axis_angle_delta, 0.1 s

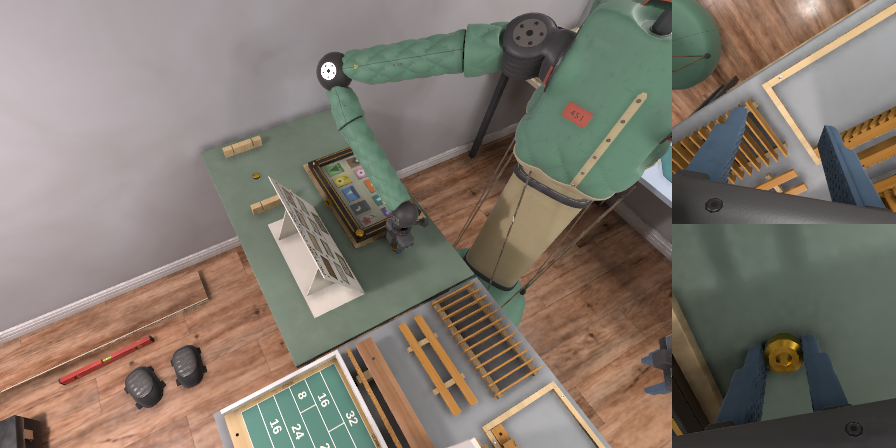R 424 -308 15, 0 0 -100, 38 93 0, 29. L 503 410 333, 0 0 -100, 92 39 0, 58. Base. Camera 1136 1 1267, -43 -36 -83, -65 76 1

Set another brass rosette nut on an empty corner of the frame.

right position: 0.0 0.0 0.5; gripper: 2.4
left position: 0.0 0.0 0.0
base: 0.0 0.0 0.0
